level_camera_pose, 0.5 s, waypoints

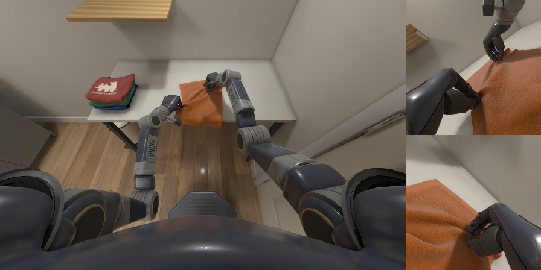R 42 566 650, -13 97 19, -36 -23 90, 5, tips 16 38 123, 21 58 124, 4 59 125, -13 57 122, -28 59 109. L -120 558 500, 24 84 48, -23 53 -82, 0, tips 11 -46 124, 21 -46 124, 3 -60 128, -13 -48 122, -27 -49 109. Base. Head 0 60. Camera 584, 0 87 50, 100 0 0
R510642413487597519464477590005t500500500i500500500m500500500r500500500l500500500 L470640375524584548477553418000t500500500i500500500m500500500r500500500l500500500 B500500500 E500500

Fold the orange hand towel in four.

R510642417487597520464477590000t500503499i499497499m500498499r500497500l500496500 L470640376524585547477552418000t508472487i498514493m502514494 E500499
